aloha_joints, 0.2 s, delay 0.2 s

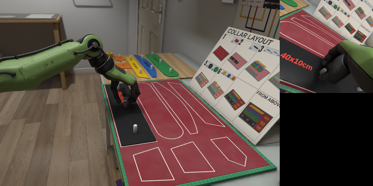R joints 32 25 68 -69 38, 625 -435 44, 3 0 -100, 71 -70 2, 23, tips 15 28 125, 24 66 126, 6 65 126, -10 40 66. Torso joints 712. Base. Camera 134 -845 397, 73 51 -45, 59 -81 3
[0.551, 0.439, 1.184, -1.207, 0.657, 0.24, 0.015, 0.028, 0.125, 0.024, 0.066, 0.126, 0.006, 0.065, 0.126, -0.010, 0.040, 0.066, 0.712, 0.000, 0.000, 0.000]

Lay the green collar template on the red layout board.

[0.545, 0.512, 1.311, -1.410, 0.766, 0.24, 0.015, 0.028, 0.125, 0.024, 0.066, 0.126, 0.006, 0.066, 0.126, -0.010, 0.040, 0.066, 0.712, 0.000, 0.000, 0.000]
